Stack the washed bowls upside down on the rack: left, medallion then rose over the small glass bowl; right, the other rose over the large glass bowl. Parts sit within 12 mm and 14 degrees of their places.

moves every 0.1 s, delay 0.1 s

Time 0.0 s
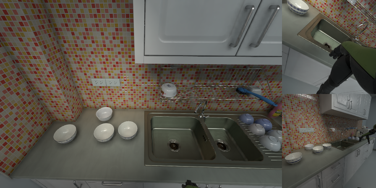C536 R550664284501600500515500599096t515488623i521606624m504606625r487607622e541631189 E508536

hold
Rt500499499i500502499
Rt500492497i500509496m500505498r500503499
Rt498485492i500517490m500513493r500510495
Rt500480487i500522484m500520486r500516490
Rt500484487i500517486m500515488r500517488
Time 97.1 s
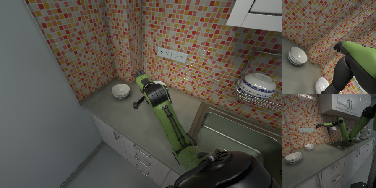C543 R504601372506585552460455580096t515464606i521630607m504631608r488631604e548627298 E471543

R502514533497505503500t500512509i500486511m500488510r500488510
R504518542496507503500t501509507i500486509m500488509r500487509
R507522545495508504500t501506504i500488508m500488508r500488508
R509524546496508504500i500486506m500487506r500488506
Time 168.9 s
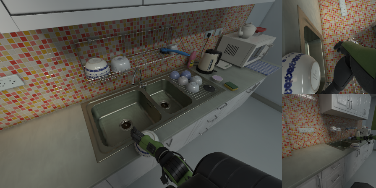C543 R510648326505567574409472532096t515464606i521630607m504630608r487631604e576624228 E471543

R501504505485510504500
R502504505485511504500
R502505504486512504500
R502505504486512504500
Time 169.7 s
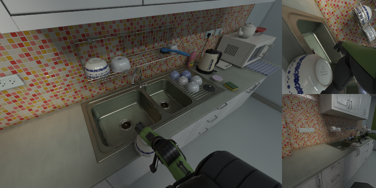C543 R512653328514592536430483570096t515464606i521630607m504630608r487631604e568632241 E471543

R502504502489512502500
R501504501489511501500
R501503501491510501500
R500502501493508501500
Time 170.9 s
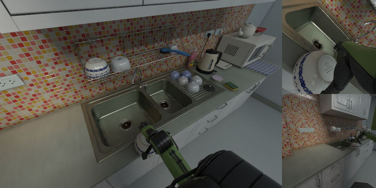C543 R512658328514598510451499587096t515464606i521630607m504630608r487631604e561635250 E471543

R500518501501498500500
R499516500
R500512500500499500500
R500509499
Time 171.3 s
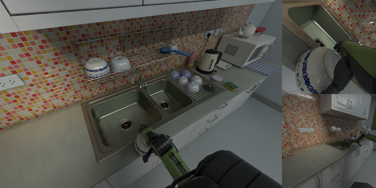C543 R513665328514598511449498586096t515464606i521630607m504630608r487631604e563634247 E471543

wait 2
R500500500
hold
Rt500504504i500494505m500496504r500496504
Rt500505505i500493505m500495504r500495505
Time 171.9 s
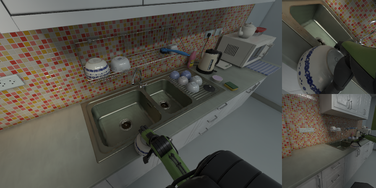C543 R513667328514598511448498586096t515464606i521630607m504630608r487630604e563634246 E471543

Ri500494505m500495504
Rt500503503i500499500m500495504r500495504
Rt500502502m500495504r500495504
Rt500503502m501500500r500495504
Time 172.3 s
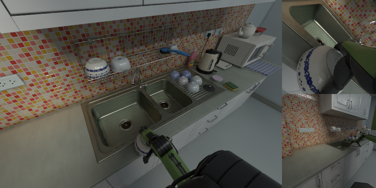C543 R513667328514598511448498586096t515469611i521626611m504625613r488624610e563634246 E471543

Rt500503502m500501499r500495504
R500501500500500500500t500503502i500501500r500495504
R500500500t500503502r500494504
Rr500499500
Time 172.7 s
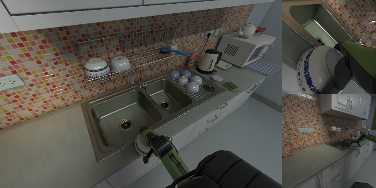C543 R513667328514598511448497586096t515472614i521627610m504626613r487619615e563634246 E471543

Rt500502501r500500499
Rt500502501
Rt500502501
hold
Rt500501501
hold
Rt500502501i500495503m500497501
Rt501515506i500488506m500493502r500498501
Rt501529509i500482508m500490504r500497501
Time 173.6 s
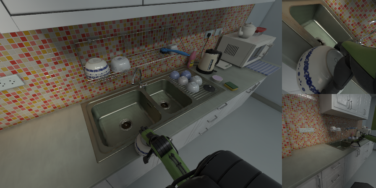C543 R513667328514598511448498586096t515476616i521625611m504624613r487619614e563634246 E471543

Rt502531508i500482507m500490503
Rt502530508r501497501
Ri499482507m501489503r501495502
Ri499482508
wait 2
R497495505
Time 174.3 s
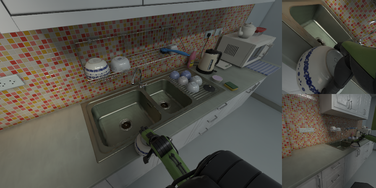C543 R513667328514598511448497586096t515480618i521624612m504623614r487618615e563634246 E471543

R494489509500501500500
R492483512
R492479513500502500500
R492478513
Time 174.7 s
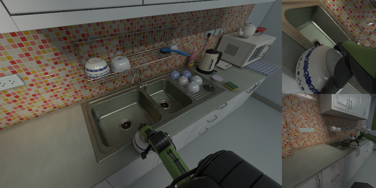C543 R511662332514598511449497586096t516481618i521624612m504623614r487617615e560635249 E471543

R492480513500501500500
R493483511500501500500t499528507
R494487509
R497492504
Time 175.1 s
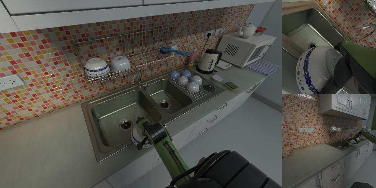C543 R507654337514598511451498587096t516481618i521624612m504623614r487617615e554637258 E471543

hold
R500498500
hold
hold
Rt500527507r501495502 B500500508
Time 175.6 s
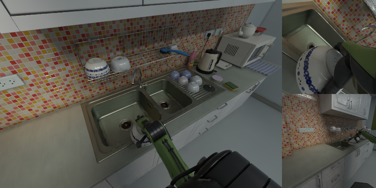C543 R507653338514598511451498587096t515481618i521624612m504623614r487617615e553637260 E471543

B500500522
R499499499 B500500538
B500500551
R498499500 B500500562
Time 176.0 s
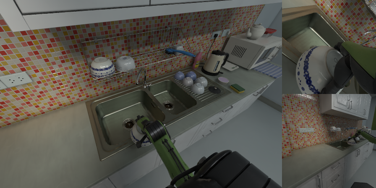C543 R507653338514598511451498587096t515481618i521624612m504623614r487617615e553637260 E471543

B500500569
B500500572
B500500571
B500500567
